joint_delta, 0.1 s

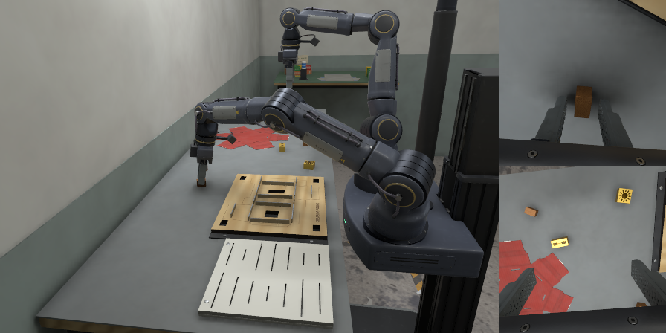R joints -14 1 -19 80 -20 97 -8, 373 -362 276, 0 0 -100, 0 100 0, 110. L joints -23 72 12 39 -38 75 57, 646 -47 12, 16 6 -98, -33 94 0, 36. Torso joints 458. Base. Camera 282 1065 512, 16 -91 -37, -99 -17 -3

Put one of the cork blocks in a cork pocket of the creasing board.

L500500500499500500500467 B500500500
